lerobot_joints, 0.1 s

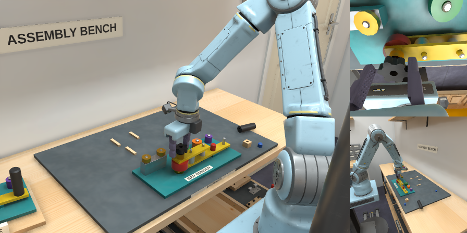R joints 45 33 56 132 -59 44 -154, 425 -8 105, 0 0 -100, 15 -99 0, 52. Torso joints 497. Base. Camera -161 614 622, 64 -63 -44, -68 -73 5
{"j1.pos": 45.0, "j2.pos": 33.1, "j3.pos": 55.6, "j4.pos": 131.8, "j5.pos": -58.6, "j6.pos": 44.2, "j7.pos": -154.3, "grip.pos": 73, "t1.pos": 496.8, "forward.pos": 0.0, "left.pos": 0.0, "turn_left.pos": 0.0}

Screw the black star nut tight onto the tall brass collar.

{"j1.pos": 45.0, "j2.pos": 33.1, "j3.pos": 55.6, "j4.pos": 131.8, "j5.pos": -58.6, "j6.pos": 44.1, "j7.pos": -154.3, "grip.pos": 37, "t1.pos": 496.8, "forward.pos": 0.0, "left.pos": 0.1, "turn_left.pos": 0.0}
